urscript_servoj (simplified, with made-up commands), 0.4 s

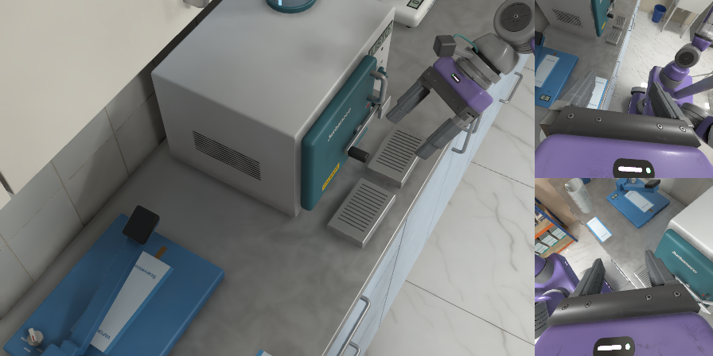R joints 29 0 5 83 30 84 94, 416 -292 353, 40 63 -66, 85 -53 0, 72. L joints -24 -8 -32 90 30 94 90, 335 198 391, 11 -80 -59, -99 -13 -1, 94. Torso joints 207. Camera 235 365 1144, 33 -48 -81, -85 -53 -4
right: servoj([0.4977, -0.0019, 0.0807, 1.4463, 0.5220, 1.4647, 1.6340])
right: rq_move(61)
left: servoj([-0.4142, -0.1426, -0.5644, 1.5678, 0.5204, 1.6454, 1.5768])
left: rq_move(0)
set_torso([0.207])

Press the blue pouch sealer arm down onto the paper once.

right: servoj([0.3523, 0.0373, 0.2082, 1.4862, 0.3795, 1.1252, 1.8805])
right: rq_move(248)
left: servoj([-0.4141, -0.1414, -0.5648, 1.5671, 0.5208, 1.6454, 1.5765])
